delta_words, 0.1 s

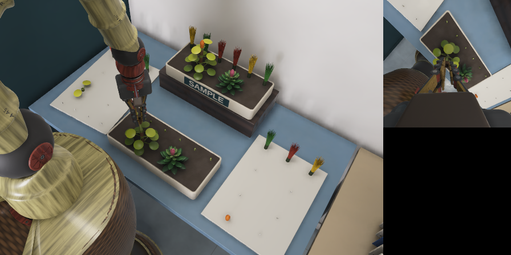R -138 848 635, 0 100 0, 96 0 29, 9. Base. Camera 1053, 3 82 58, 100 -3 0

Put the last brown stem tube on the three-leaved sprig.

R down 15 tipaway 0 close 9 B500500500
